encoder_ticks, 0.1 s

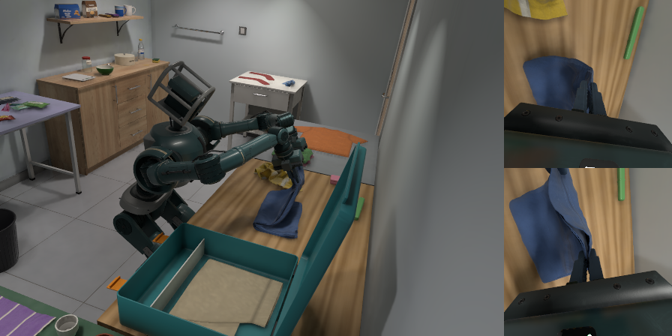R joints 116 24 -93 83 -82 77 -32, 557 -46 983, 40 21 -89, 91 -1 41, 6. L joints 104 25 -76 87 -99 99 136, 546 95 974, 41 -1 -91, 88 -25 40, 6. Torso joints 208. Base. Camera 693 -1321 1646, -21 87 -45, 96 28 9
3364,2323,989,2994,1119,2927,1688,6,3230,2336,1184,3042,916,3170,3593,6,208,0,0,2048

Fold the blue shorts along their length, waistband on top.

3323,2281,984,2890,1140,2938,1623,6,3205,2304,1169,2949,918,3157,3536,0,208,0,0,2048
